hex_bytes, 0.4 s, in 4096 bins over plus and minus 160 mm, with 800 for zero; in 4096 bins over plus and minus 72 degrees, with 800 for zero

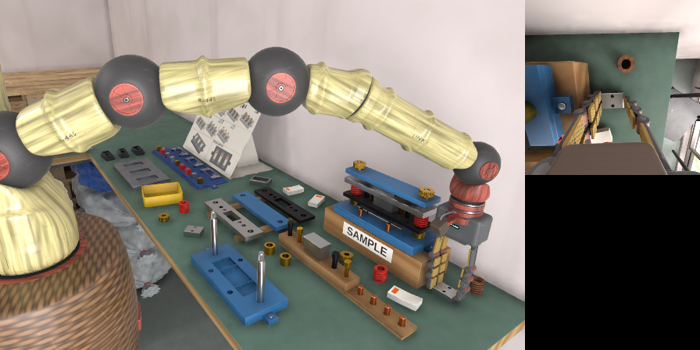R 409 537 700, 1 100 0, 58 -1 -82, 45. Base. Camera 570, 1 38 92, 100 -2 0

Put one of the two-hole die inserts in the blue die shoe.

8028025ED800800800BDF800800800
